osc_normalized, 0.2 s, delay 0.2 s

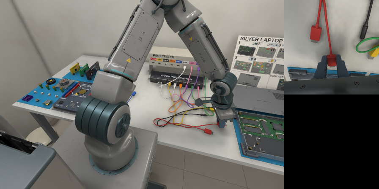R 338 -381 35, 6 -25 -97, 97 23 0, 19. Base. Camera -144 -176 550, 73 24 -64, 29 -96 -3

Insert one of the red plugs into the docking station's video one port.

[0.201, 0.298, 0.077, -0.002, -0.001, 0.257, 1.00, 0.000, 0.000, 0.000]
